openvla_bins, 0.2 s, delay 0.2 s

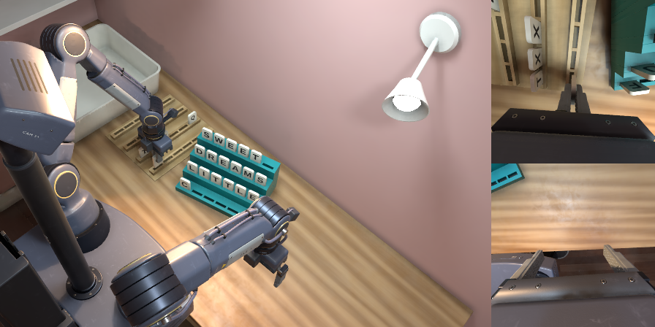R 31 242 1146, -6 60 80, 75 56 -36, 110. L -287 -20 1575, -7 59 80, 73 57 -36, 7. Base. Camera 1342, 6 -59 -80

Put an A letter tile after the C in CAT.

128 128 128 128 128 128 255 148 133 110 133 82 65 0 128 128 128
